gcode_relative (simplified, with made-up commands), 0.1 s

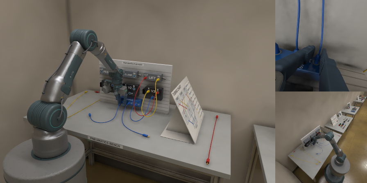R 655 8 43, 25 2 -97, -6 100 0, 20. Base. Camera -523 -722 593, 85 43 -31, 46 -89 3

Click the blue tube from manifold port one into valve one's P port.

G91 G1 X-2.9 Y0.8 Z10.0
